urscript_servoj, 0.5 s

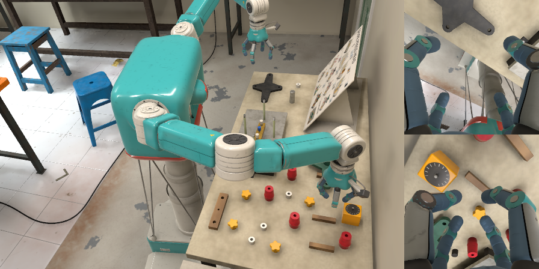R joints 92 58 -92 67 -74 80 39, 577 -351 121, -1 -1 -100, -97 23 0, 36, tips 0 -25 123, 24 0 123, 0 24 123, -25 0 123. L joints 99 92 -81 130 -69 86 39, 339 320 213, -1 0 -100, 95 -32 -1, 95, tips 0 54 123, 54 0 123, 0 -54 123, -54 0 123. Torso joints 394. Base. Camera 392 -1040 983, -19 73 -66, 98 14 -13
servoj([1.6015, 1.0051, -1.6124, 1.1672, -1.2939, 1.3992, 0.6809]) # right
rq_move(183) # right
set_thumb([0.000, -0.025, 0.123]) # right
set_index([0.024, 0.000, 0.123]) # right
set_middle([0.000, 0.024, 0.123]) # right
set_ring([-0.025, 0.000, 0.123]) # right
servoj([1.7306, 1.5991, -1.4176, 2.2626, -1.1988, 1.5064, 0.6750]) # left
rq_move(63) # left
set_thumb([0.000, 0.054, 0.123]) # left
set_index([0.054, 0.000, 0.123]) # left
set_middle([0.000, -0.054, 0.123]) # left
set_ring([-0.054, 0.000, 0.123]) # left
set_torso([0.394])
set_base([0.000, 0.000, 0.0000])

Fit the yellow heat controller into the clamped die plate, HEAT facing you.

servoj([1.5999, 1.0115, -1.6126, 1.1744, -1.2949, 1.3972, 0.6816]) # right
set_index([0.025, 0.000, 0.123]) # right
set_ring([-0.025, 0.000, 0.124]) # right
servoj([1.7313, 1.5927, -1.4173, 2.2569, -1.1985, 1.5081, 0.6756]) # left
rq_move(62) # left
set_thumb([0.000, 0.055, 0.123]) # left
set_base([0.001, -0.002, 0.0289])
